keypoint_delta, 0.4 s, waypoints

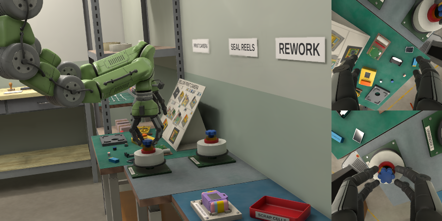R -93 372 1458, -1 100 0, 98 1 -21, 35, tips 19 -25 147, 18 26 146, -18 26 147, -18 -26 147. L -91 319 1662, 0 100 -1, -69 0 -73, 126, tips 18 74 147, 18 -74 147, -18 -74 147, -18 74 147. Base. Camera 485, -1 18 98, 100 8 0

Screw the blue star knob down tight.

R500500500516499498483499502t500507500i500491501m500490500r500508500 B500500500
